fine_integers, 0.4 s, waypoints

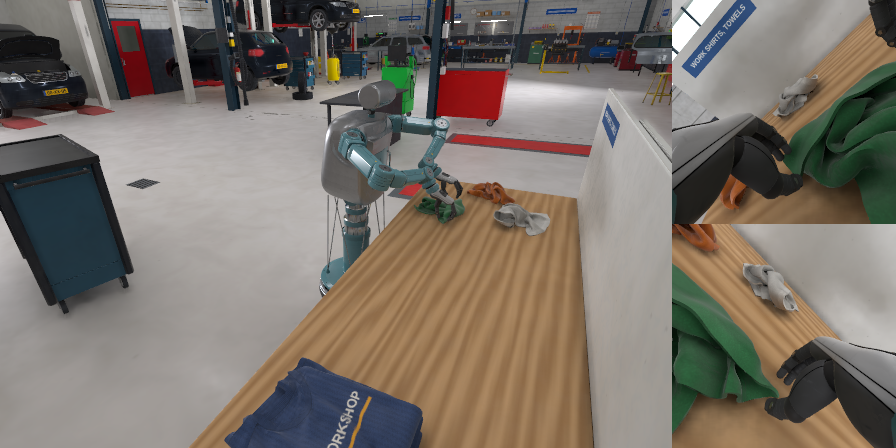R 530 -160 840, 1 0 -100, 100 -1 1, 32, tips 15 23 124, 21 70 125, 4 70 125. L 515 94 843, 31 0 -95, -95 0 -31, 32, tips 15 -23 124, 21 -70 125, 4 -70 125. Base. Camera 831 -1802 1623, -42 79 -45, 89 46 -3
52998,-16043,83955,22215,22055,129,3217,1537,2312,12427,2068,7048,12526,399,7010,12512,51549,9370,84308,-20526,20569,-3225,3182,1484,-2337,12423,2108,-7033,12544,403,-7005,12482,0,0,0

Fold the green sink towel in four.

53068,-15886,81651,22184,22030,308,3258,1550,2275,12433,2065,7069,12530,401,7030,12519,51565,9373,82196,-20353,20589,-3281,3206,1474,-2304,12427,2105,-7054,12548,406,-7025,12488,-6,-21,-1
